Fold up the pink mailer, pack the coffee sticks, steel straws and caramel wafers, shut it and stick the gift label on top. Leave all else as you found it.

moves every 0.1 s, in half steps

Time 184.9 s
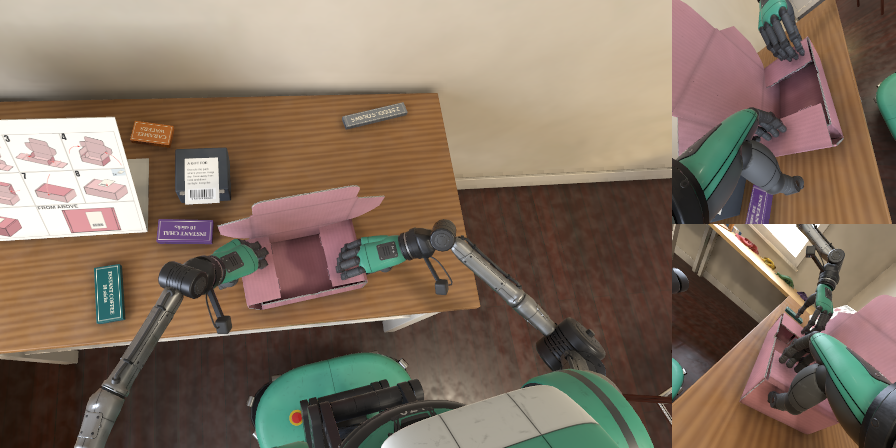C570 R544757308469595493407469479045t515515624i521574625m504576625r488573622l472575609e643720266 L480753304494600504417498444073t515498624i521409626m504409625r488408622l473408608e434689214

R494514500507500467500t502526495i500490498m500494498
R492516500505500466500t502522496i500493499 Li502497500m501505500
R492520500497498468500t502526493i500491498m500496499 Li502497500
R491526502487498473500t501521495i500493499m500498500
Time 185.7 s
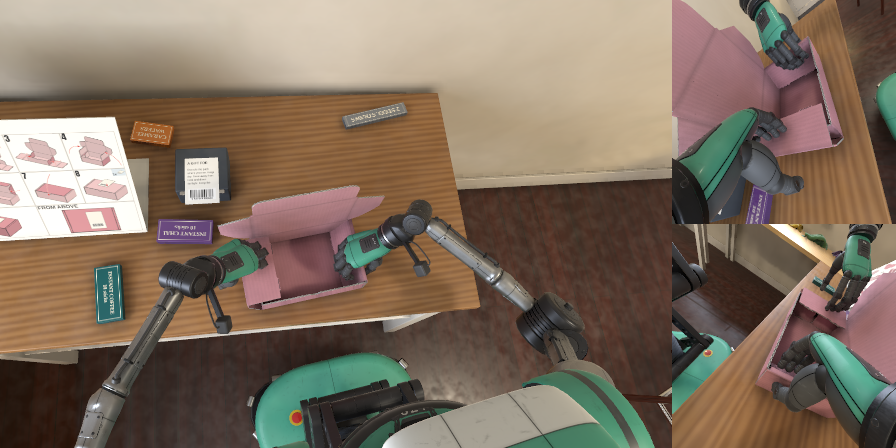C570 R546763309505597477403499478018t516531622i521563623m504566623r488571622l472573609e631717278 L480753304494600504417497444072t515498624i522409626m504412625r488408622l473408608e434689214

R498510506466500497500i499486496m500492499r500493500l500493500
R500508506464498496500i499484495m500492499r500493500l501493500 Lm501499501
R502510509462498495500t501525490i499483494m500490498r500495498l501495500 Li500499499m501498501
R506512510462498495500t501526489i500483494m501489497r500495498 Lm501498501
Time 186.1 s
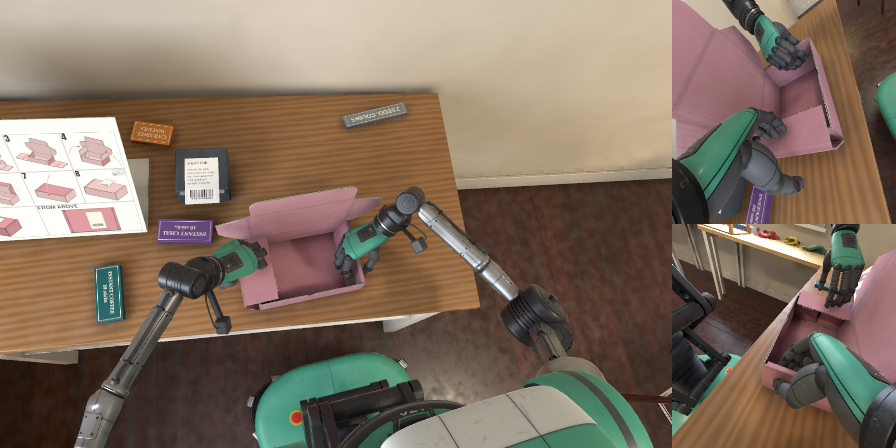C570 R546763309507588453403495477014t517534622i521561624m504564623r488566622l473565609e623716281 L480754304494600504417497444073t515498624i522407625m504412625r488408622l473408608e433689214

R507510506469500498500t501528489i499483494l500497500 Lm501498501
R507510504484500498500t500528488m501489497r500497500 Li500501500m501497502
hold
Rt499525489i500485494m500490497l500497499 L499520496m501496502
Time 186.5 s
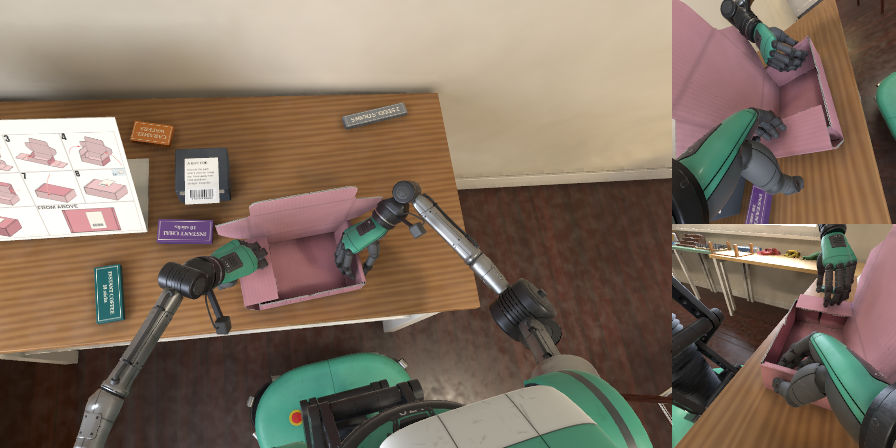C570 R546763309507581442403492477012t517535622i520561624m505563624r488565621l473564610e618716283 L480754304494600504417497444073t515498624i522407625m504412624r488408622l473408608e433689214

Rt499521492i500486495m500491497 Li499502501
R506514502t498518493i500488495m500492497 Li499503501m501495502
R506518502t498516494i500489496l500498500 L499522496m501495503
R506524502t497515494i500490496l500499500 Li499504501m501494503
R506528502t497516494
